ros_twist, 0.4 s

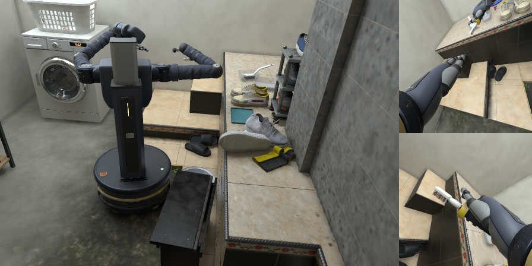R 439 -504 837, 17 -36 -92, 78 -52 35, 0, tips 65 96 78, 21 44 89, 5 39 83, -11 37 78, -29 43 69. L 541 -56 856, -10 -17 -98, -26 96 -14, 30, tips 55 -104 75, 27 -143 97, 4 -153 102, -18 -145 98, -40 -123 85. Base. Camera -1691 -51 1564, 83 -20 -53, -20 -98 6

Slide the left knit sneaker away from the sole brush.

right_twist: {linear: {x: -0.133, y: -0.221, z: 0.005}, angular: {x: -0.40, y: -0.10, z: -0.37}}
right_gripper: {position: 0.000}
right_thumb: {thumb_x: 0.000, thumb_y: 0.000, thumb_z: 0.000}
right_index: {index_x: 0.000, index_y: 0.000, index_z: 0.000}
right_middle: {middle_x: 0.000, middle_y: 0.000, middle_z: 0.000}
right_ring: {ring_x: 0.000, ring_y: 0.000, ring_z: 0.000}
right_little: {little_x: 0.000, little_y: 0.000, little_z: 0.000}
left_twist: {linear: {x: 0.000, y: 0.000, z: 0.000}, angular: {x: 0.00, y: 0.00, z: 0.00}}
left_gripper: {position: 0.030}
left_thumb: {thumb_x: 0.000, thumb_y: 0.000, thumb_z: 0.000}
left_index: {index_x: 0.000, index_y: 0.000, index_z: 0.000}
left_middle: {middle_x: 0.000, middle_y: 0.000, middle_z: 0.000}
left_ring: {ring_x: 0.000, ring_y: 0.000, ring_z: 0.000}
left_little: {little_x: 0.000, little_y: 0.000, little_z: 0.000}
cmd_vel: {linear: {x: 0.000, y: 0.000}, angular: {z: 0.000}}
